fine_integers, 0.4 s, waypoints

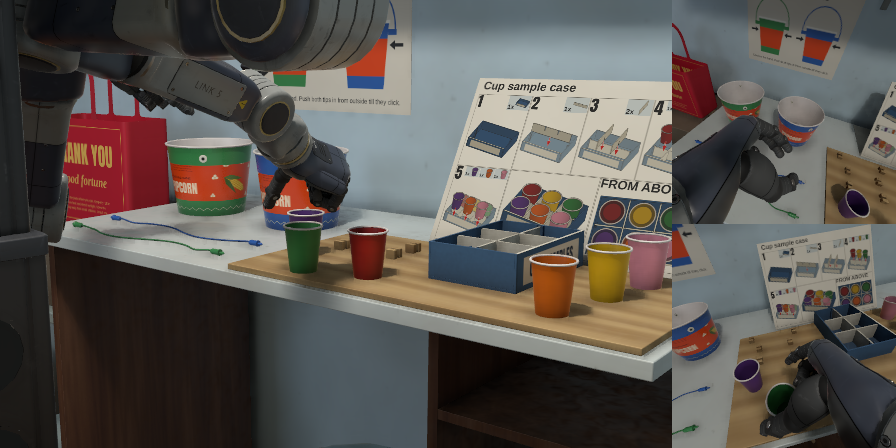R 449 236 112, 23 65 -73, 94 -33 0, 59, tips 15 -3 125, 15 98 126, 6 44 74, -10 40 66, -21 39 60. L 427 497 231, 49 -51 -71, -72 -69 0, 28, tips 15 -25 124, 23 -68 126, 7 -69 125, -10 -40 66, -21 -39 59. Base. Camera -352 -739 319, 65 74 -19, 75 -66 -1
44860,23617,11229,-21043,-14886,-8370,5892,1530,-317,12467,1548,9753,12561,638,4397,7413,-999,4035,6584,-2135,3931,5959,42710,49686,23106,24423,-10430,10098,2818,1481,-2529,12423,2347,-6835,12585,682,-6858,12509,-968,-4037,6594,-2106,-3904,5929,0,0,0

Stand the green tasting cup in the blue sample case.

44825,23637,8345,-21040,-14886,-8370,4111,1543,761,12481,1503,8513,12573,639,4398,7423,-1006,4058,6575,-2106,3934,5968,42718,49664,23099,24426,-10428,10099,2798,1488,-2535,12424,2345,-6840,12583,680,-6864,12506,-971,-4040,6605,-2170,-3893,5926,-5,1,0
